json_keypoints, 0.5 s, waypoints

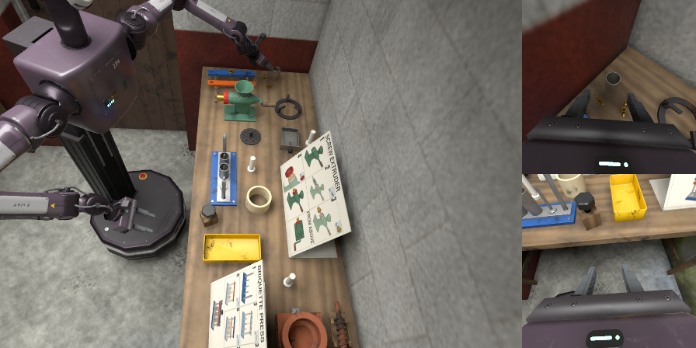R 351 -267 76, 66 27 -71, 37 -93 0, 47. L 454 716 124, 38 60 -71, 85 -53 0, 68. Base. Camera 764 -614 1162, -9 55 -83, 94 33 12
{"right": {"points": [272.1, -298.9, 161.1, 338.3, -235.9, 76.4, 363.4, -298.1, 76.4]}, "left": {"points": [409.4, 643.9, 208.7, 491.8, 692.3, 123.8, 417.1, 738.8, 123.4]}, "base": [0.0, 0.0, 0.000]}

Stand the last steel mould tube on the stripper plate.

{"right": {"points": [271.7, -299.0, 161.0, 337.9, -236.0, 76.4, 363.0, -298.2, 76.3]}, "left": {"points": [440.3, 678.1, 192.3, 522.7, 726.3, 107.3, 448.4, 773.4, 107.6]}, "base": [0.1, -0.2, 0.000]}
